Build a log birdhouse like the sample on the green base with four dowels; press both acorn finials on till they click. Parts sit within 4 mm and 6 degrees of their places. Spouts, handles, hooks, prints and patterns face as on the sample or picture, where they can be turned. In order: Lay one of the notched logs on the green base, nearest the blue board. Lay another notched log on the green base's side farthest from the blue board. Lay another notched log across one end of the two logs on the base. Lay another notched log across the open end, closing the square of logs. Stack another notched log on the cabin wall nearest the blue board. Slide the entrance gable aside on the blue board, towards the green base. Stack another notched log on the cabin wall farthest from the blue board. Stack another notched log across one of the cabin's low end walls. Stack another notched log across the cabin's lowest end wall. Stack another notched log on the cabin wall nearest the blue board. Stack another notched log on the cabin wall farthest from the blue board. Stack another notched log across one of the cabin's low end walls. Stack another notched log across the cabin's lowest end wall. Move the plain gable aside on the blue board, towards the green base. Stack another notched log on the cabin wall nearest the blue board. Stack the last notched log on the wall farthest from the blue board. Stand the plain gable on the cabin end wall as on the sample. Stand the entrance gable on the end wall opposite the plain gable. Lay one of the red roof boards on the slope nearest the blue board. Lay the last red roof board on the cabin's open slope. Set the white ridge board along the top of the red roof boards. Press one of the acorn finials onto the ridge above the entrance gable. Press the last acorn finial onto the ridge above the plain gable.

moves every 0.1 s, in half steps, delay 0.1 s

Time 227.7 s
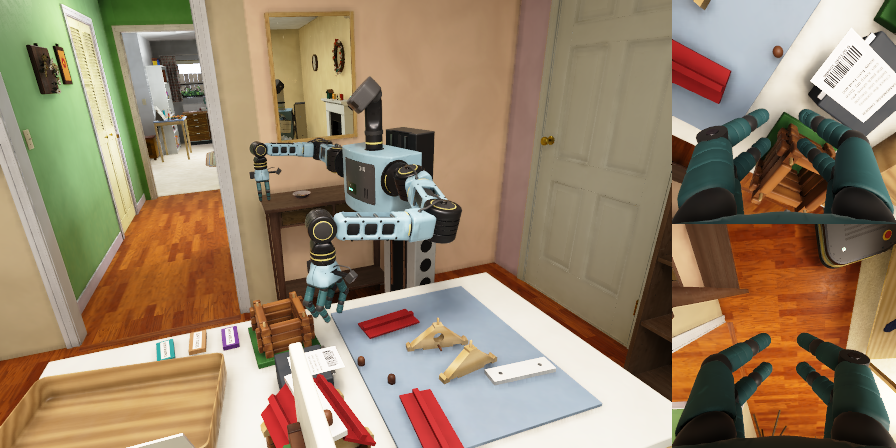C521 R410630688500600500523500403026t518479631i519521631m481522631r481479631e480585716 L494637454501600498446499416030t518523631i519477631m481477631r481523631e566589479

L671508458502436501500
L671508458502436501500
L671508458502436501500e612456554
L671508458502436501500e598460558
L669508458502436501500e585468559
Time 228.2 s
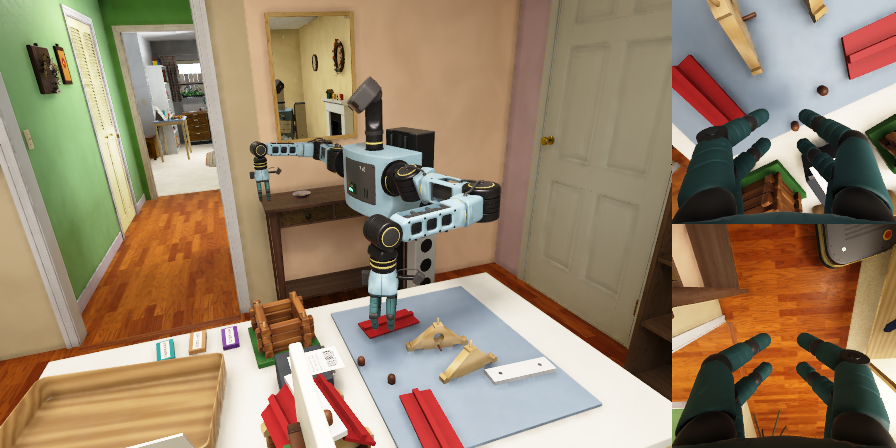C521 R410630688500600500523500403026t518479631i519521631m481522631r481479631e480585716 L528638445500600500487500401030t518523631i519477631m481477631r481523631e591580488

L667508459502436501500
L665508461500438500500
L653508466500442500500
L635506469500450500500
L605504475500460500500
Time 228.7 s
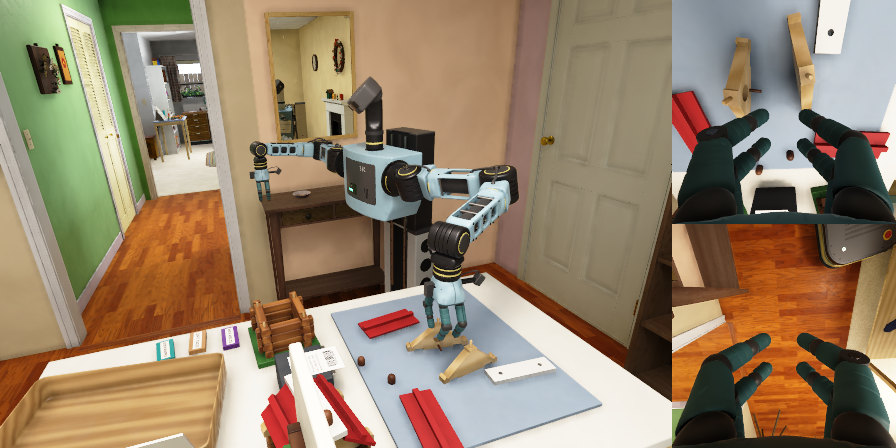C521 R410630688500600500523500403026t518479631i519521631m481522631r481479631e480585716 L559640437499600501529501404030t518523631i519477631m481477631r481523631e603574498

L575504484501472498500
L546502490499482498500
hold
hold
hold
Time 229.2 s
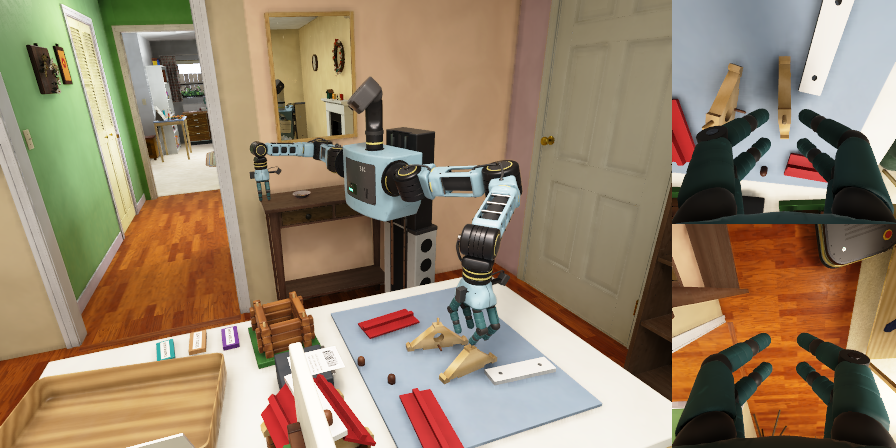C521 R410630688500600500523500403026t518479631i519521631m481522631r481479631e480585716 L569641435500600500541501409030t518523631i519477631m481477631r481523631e605573501

hold
hold
hold
hold
L498500501
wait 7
L502514501
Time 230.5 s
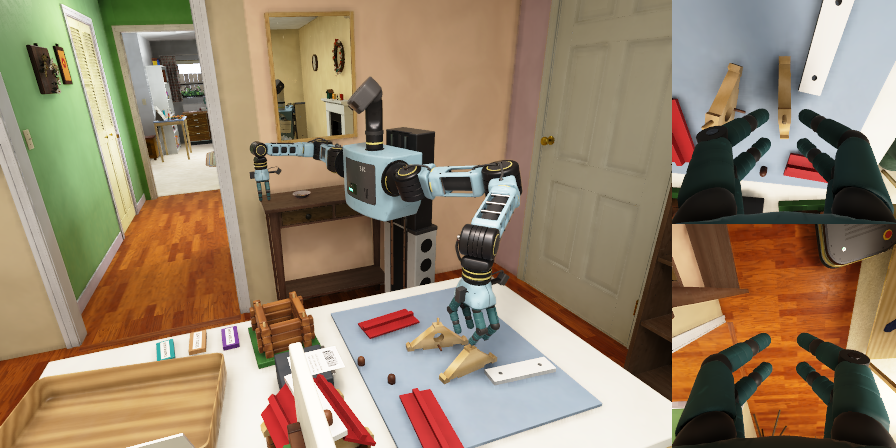C521 R410630688500600500523500403026t518479631i519521631m481522631r481479631e480585716 L569641435500600500541500409030t518523631i519477631m481477631r481523631e605573501

L501530498
L501550498499498502500
L501562498
L502562501
L502556501e493512490
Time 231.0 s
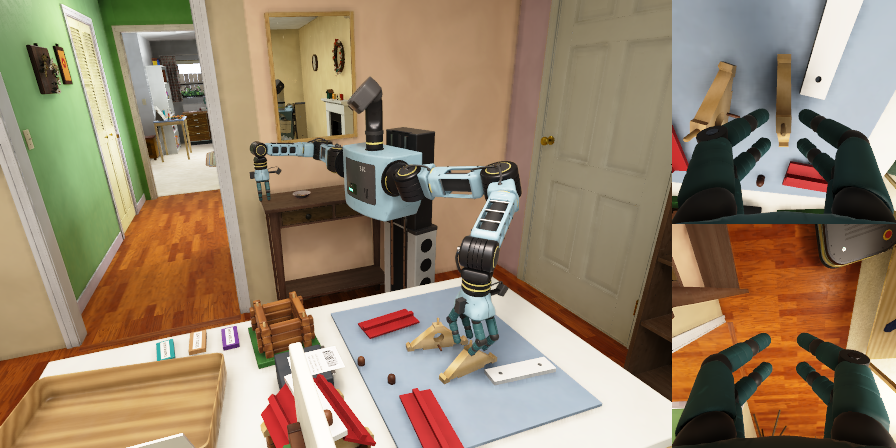C521 R410630688500600500523500403026t518479631i519521631m481522631r481479631e480585716 L569650434499600500542501409030t518523631i519477631m481477631r481523631e604574499

L502544501e496516493
L502534501e496514493
L500520500e495504495
L499510502e499504498
hold
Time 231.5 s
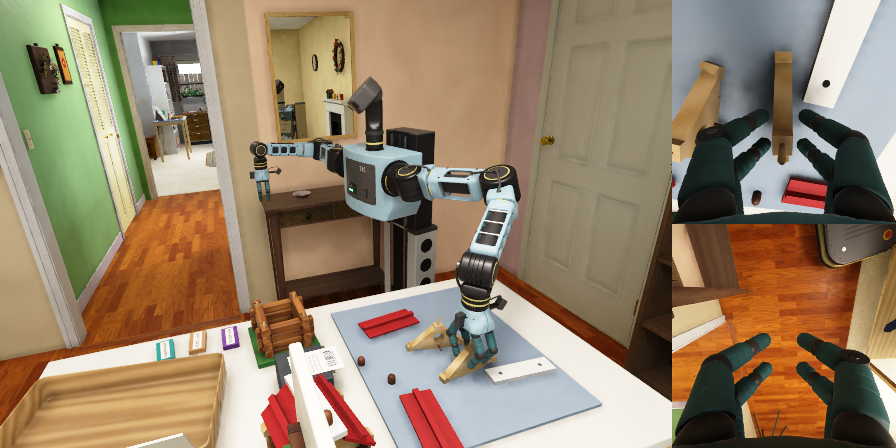C521 R410630688500600500523500403026t518479631i519521631m481522631r481479631e480585716 L569657434499600500542501409030t518523631i519477631m481477631r481523631e603576498

hold
hold
hold
Lt500496500i500505500m500505500r500496500
hold
Lt500495500i500505500m500505500
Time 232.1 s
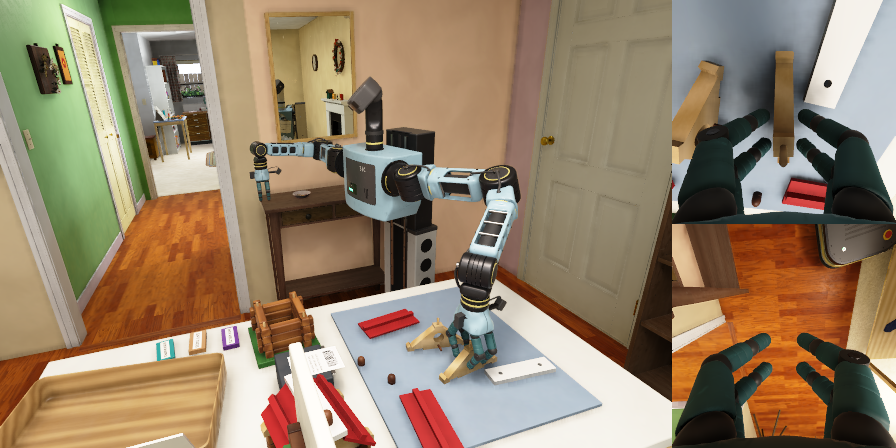C521 R410630688500600500523500403026t518479631i519521631m481522631r481479631e480585716 L569657435499600500542501409024t518520631i519480631m481480631r481521631e603576498

Lt500495500i500505500m500505500r500496500
L502500501t500496500i500505500m500505500r500496500
Lt500495500i500505500m500505500
Lt500501500i500501500m500505500r500496501
Lt500494498i500510496m500510496r500491497
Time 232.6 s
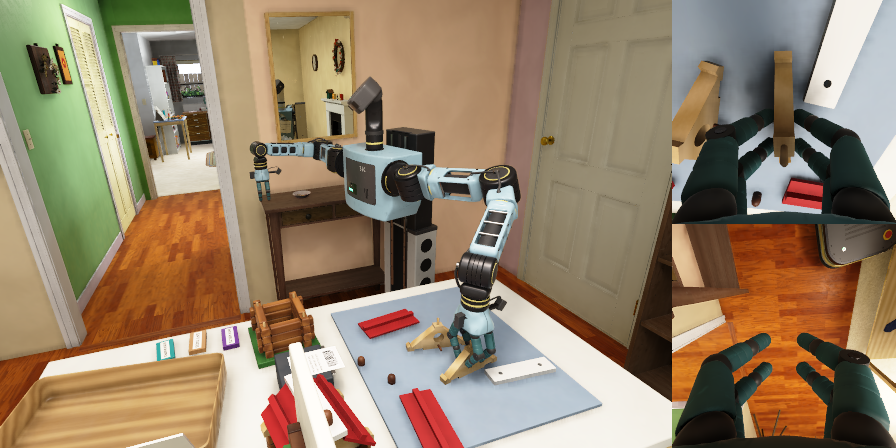C521 R410630688500600500523500403026t518479631i519521631m481522631r481479631e480585716 L569657435499600500542500409016t518516631i519484632m481485632r481517631e603576498

Lt500481491i500529485m500528485r500473486
Lt500470483i500541471m500541470r500459471
Lt500469480i500543466m500543465r500457466
Lt500470481r500458467
Li500543466r500458468
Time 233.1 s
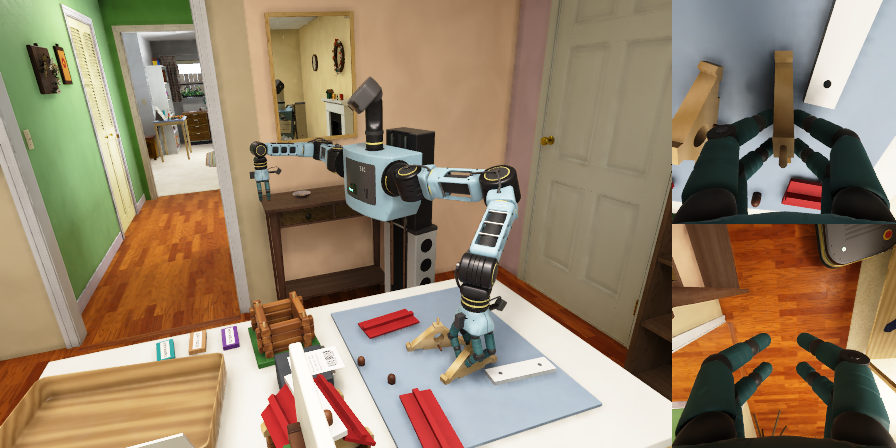C521 R410630688500600500523500403026t518479631i519521631m481522631r481479631e480585716 L569657434499600500542500409011t518513630i519486631m481487631r481514630e603576498

Lt500471482
L499490502
L498474501
L479450507
L450426515500502500500
L416410524
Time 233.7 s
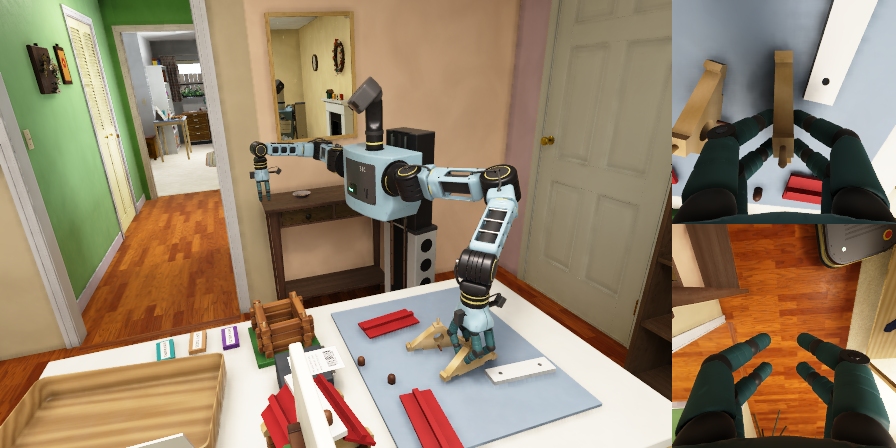C521 R410630688500600500523500403026t518479631i519521631m481522631r481479631e480585716 L567652435499600500542500409011t518513630i519486631m481487631r481514630e603575499

L387402533
L369408538500502500500
L355422543500504500500
L346442544
L338462546502504501500
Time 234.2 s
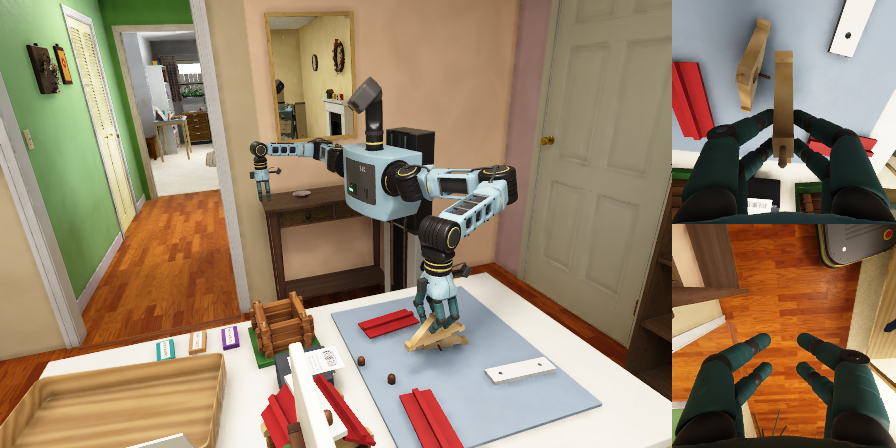C521 R410630688500600500523500403026t518479631i519521631m481522631r481479631e480585716 L543635442500600499540500409011t518513630i519486631m481487631r481514630e597576493

L335478548
L331486548500504500500
L330490550499504502500
L330490550499504502500
L332492551499504502500e361540461
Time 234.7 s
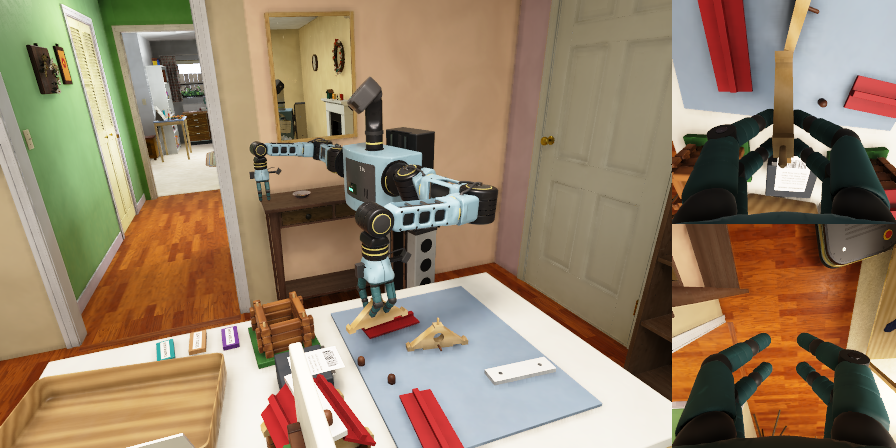C521 R410630688500600501523500403026t518479631i519521631m481522631r481479631e480585716 L510631451500600500538500408011t518513630i519486631m481487631r481514630e576585481

L332494551
L335494549499504502500
L337496548499504502500
L348498545499504502500
L366500542
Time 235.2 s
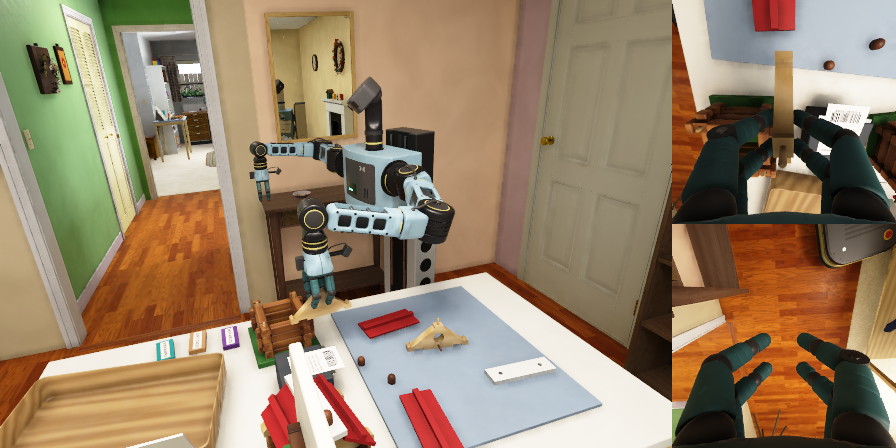C521 R410630688500600500523500403026t518479631i519521631m481522631r481479631e480585716 L476630460500600501536500407011t518513630i519486631m481487631r481514630e546591478

L395500533
L427498523498502501500
L457500513
hold
hold
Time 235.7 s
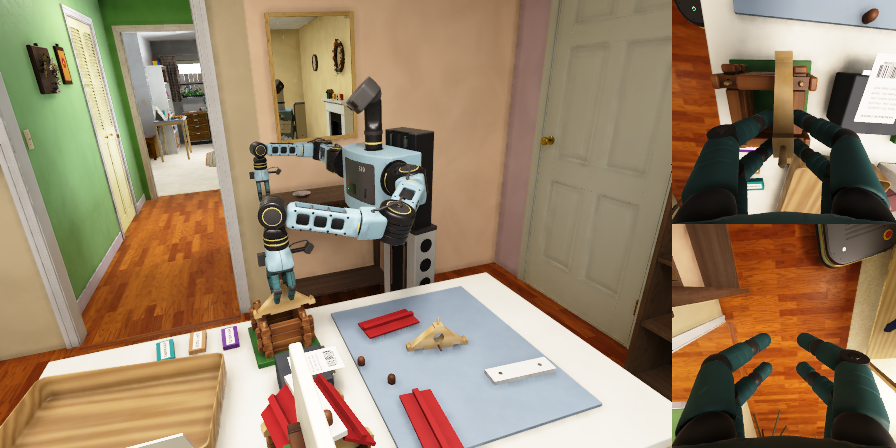C521 R409630688500600500523500403026t518479631i519521631m481522631r481479631e480585716 L458630466500600500535500406011t518513630i519486631m481487631r481514630e531590482

hold
hold
Lt500472483m500543464
hold
L504498499
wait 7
L506502485502502501500
